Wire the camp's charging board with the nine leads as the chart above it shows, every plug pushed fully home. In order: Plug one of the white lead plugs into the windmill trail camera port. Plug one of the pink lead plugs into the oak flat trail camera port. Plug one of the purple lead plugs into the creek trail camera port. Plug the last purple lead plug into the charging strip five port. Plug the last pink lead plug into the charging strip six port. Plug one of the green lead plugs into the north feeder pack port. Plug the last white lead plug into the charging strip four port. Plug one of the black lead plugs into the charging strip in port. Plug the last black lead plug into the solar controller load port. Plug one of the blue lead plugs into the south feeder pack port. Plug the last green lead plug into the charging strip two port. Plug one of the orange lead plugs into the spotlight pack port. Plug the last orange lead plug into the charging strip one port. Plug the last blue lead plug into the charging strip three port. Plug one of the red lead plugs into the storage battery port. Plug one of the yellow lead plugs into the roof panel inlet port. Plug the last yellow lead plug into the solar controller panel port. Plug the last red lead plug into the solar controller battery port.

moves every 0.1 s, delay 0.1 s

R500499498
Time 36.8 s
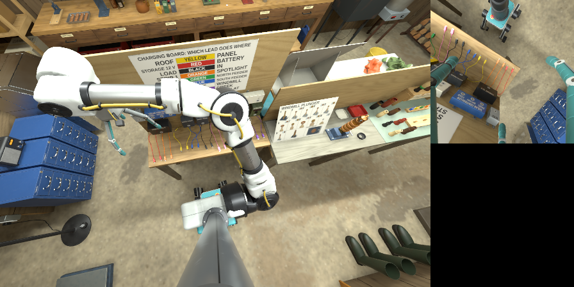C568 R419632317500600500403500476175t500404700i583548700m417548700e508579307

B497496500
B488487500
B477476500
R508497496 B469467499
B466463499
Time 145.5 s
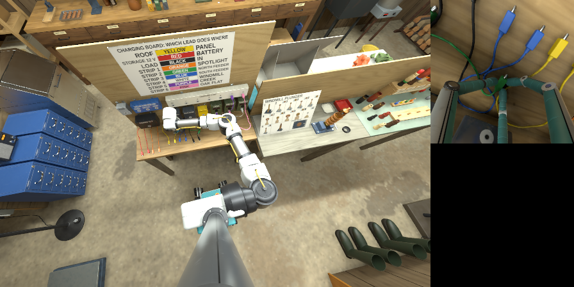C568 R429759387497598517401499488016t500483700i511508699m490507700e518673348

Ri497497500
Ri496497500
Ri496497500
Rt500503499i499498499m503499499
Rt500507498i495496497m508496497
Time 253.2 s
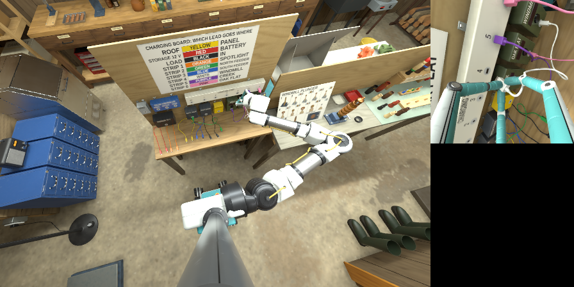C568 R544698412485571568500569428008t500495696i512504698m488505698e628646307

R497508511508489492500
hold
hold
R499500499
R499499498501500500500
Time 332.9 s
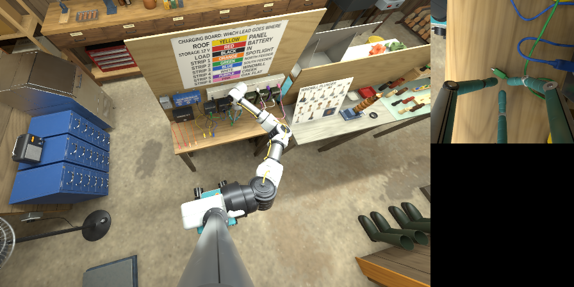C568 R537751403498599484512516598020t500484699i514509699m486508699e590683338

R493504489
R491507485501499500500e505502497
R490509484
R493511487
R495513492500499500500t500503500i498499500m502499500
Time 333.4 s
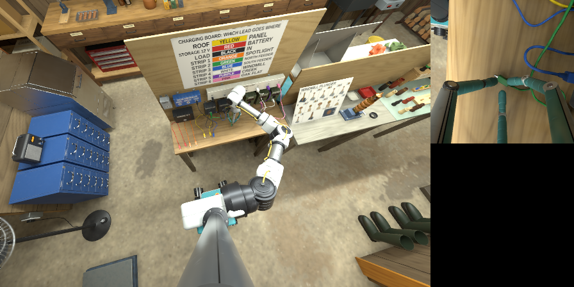C568 R535754399498599484512516598020t500484699i514509699m486508699e592684336

R498511496t500504500i497498500m503498500
R499507498i497498500
Rt500504499i496497499m504497499
Rt500504498i494497498m506497498
Rt500505498i494497498
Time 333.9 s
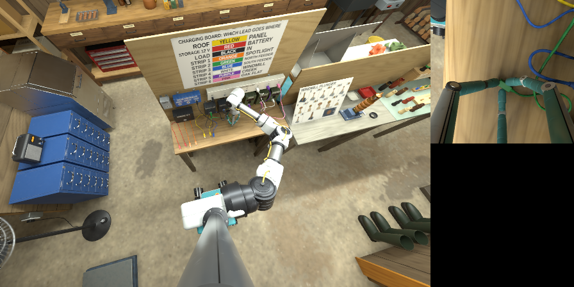C568 R534758398498599484511516598013t500488699i512507699m489506699e592685336

Rt500504499
R501500494499502500500
R503501488497503500500
R508502479494506500500
R512502470492508501500
R515503462490511502500
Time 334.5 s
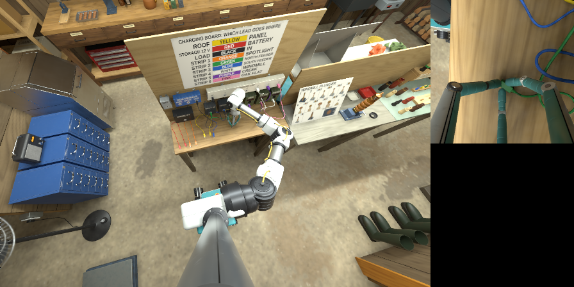C568 R536758394497598481515519597010t500491698i512507699m490506699e593685335

R517503458489512502500
R518503457488512503500
R517503460488511503500
R513502467490509503500
R509501475493507502500i496499499m504499499
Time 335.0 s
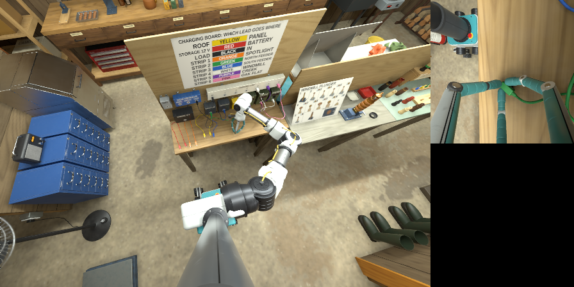C568 R542759377489594467529535589009t500492698i512505699m490504699e604686327

R505500484i499500500m501500500
Ri501500500m499500500
Rt500498500i501501500m499501500
R500500497499501500500t500497500i501502500m498501500
Rt500497500i502502500m498502500
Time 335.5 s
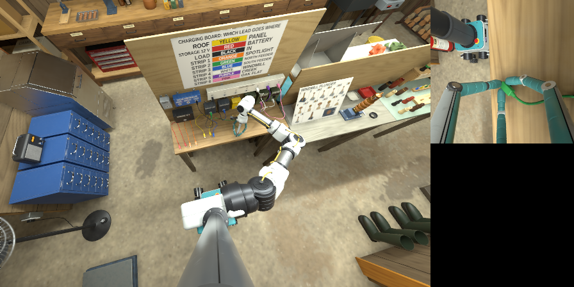C568 R543759373487592464532538587012t500490698i514506699m488505699e607685325

Rt500497500m498501500
Ri502501500
Rt500499500i502501500
hold
R499498500498500501500
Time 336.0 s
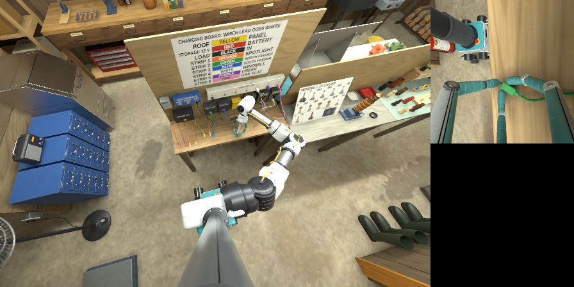C568 R543759373486592464533539586016t500488698i515507699m486506699e607686324

R501498507489500504500
R503498514479500508500
R503498513479500508500t500497501i499501501m499501500
R500498508t500496501m499502500
Rt500496501
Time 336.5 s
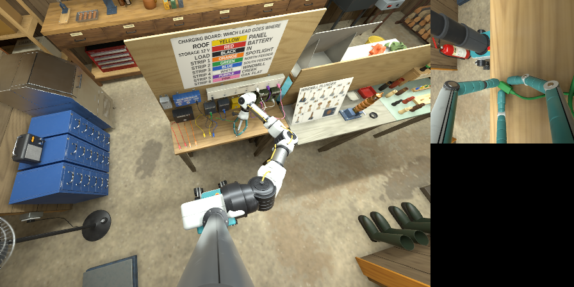C568 R544758375480583447529556577019t500486698i516508699m486506699e599687329

Rt500498501
Rm500501501
hold
hold
hold
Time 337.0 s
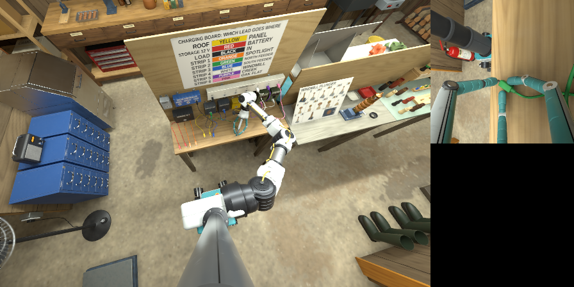C568 R544758376479581445528559576021t500483700i515508700m485509700e596688332

R500493498e501493503
R499488499500499500500e502488504
R498487501501494499500e497485508
R497491503502489499500e491485512
R497497505502488499500e487488513
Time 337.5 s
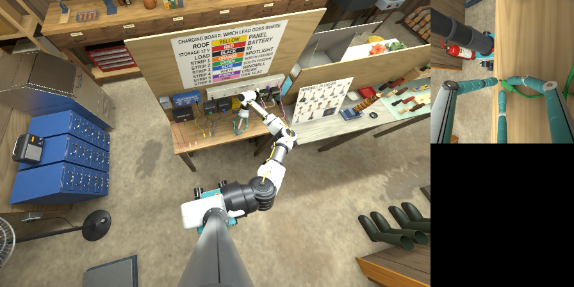C568 R543755376481581445526558577021t500483700i515508700m485509700e597685333

R498502505502489499500e488491511
R498507502
R499511500
R500509499
R499506499
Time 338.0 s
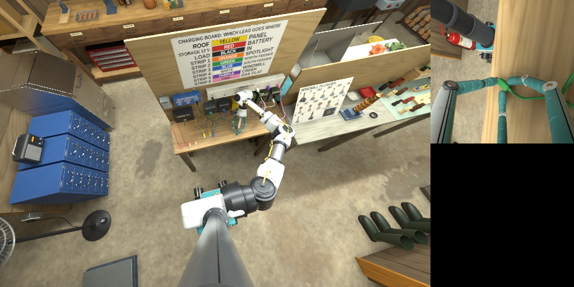C568 R544757378488582445518557580021t500483700i515508700m485509700e593681336

R499502499
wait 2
Rt500501500i499500500m502500500
Rt500506498i492497497m508497497
Rt500513496i484492494m516492494
Rt500518493i477488490m523488490
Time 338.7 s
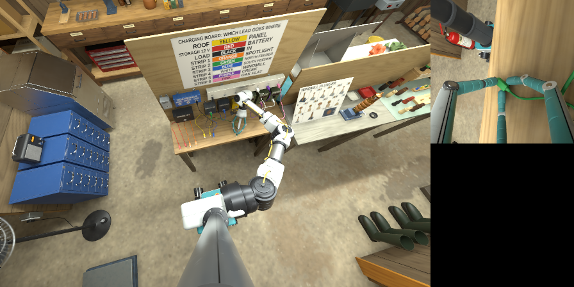C568 R544759378488583445518556581016t500485699i513507699m488506699e593682336

Ri478488490m522488490
Rm522490490
Rt500511497i478491491
Rt500510497i477492490m523492490
R500500497500500500500
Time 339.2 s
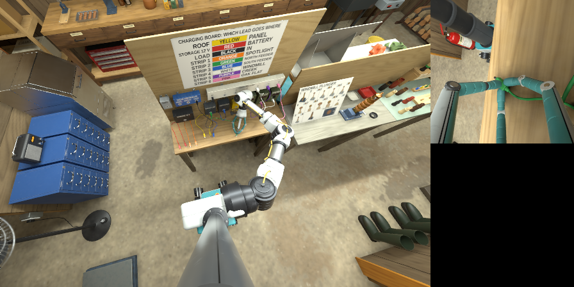C568 R544758378488582444518557580007t500492696i510503698m490503698e593682337

R501500494498500500500
R502501491497500501500
R502501488495500501500e500499500
R502501489496500501500t500508498i476492490m524492490e500496502
Re500494502
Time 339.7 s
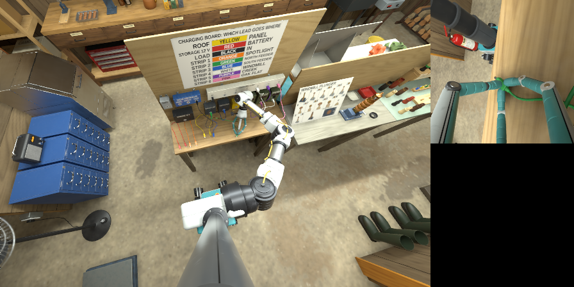C568 R544759375487580441517560578006t500493696i510504698m490504698e593682336

R501499495
R500497497i475493490m525493490
R500495498
R500492498
R500489498i474493489m526493489
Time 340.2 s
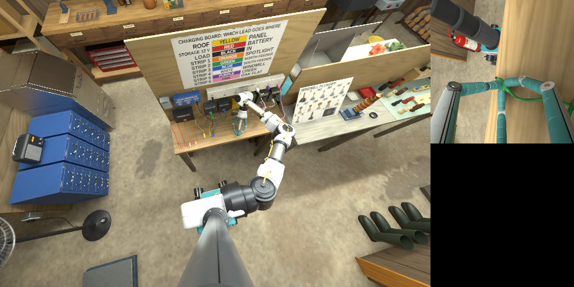C568 R544758374487579440517561577006t500494696i510504698m490504698e593680336

R500489499t500506498
R499490499m527493489
R499492499t500505498i474493489m527494489
R499493498
Ri474494489m526494489
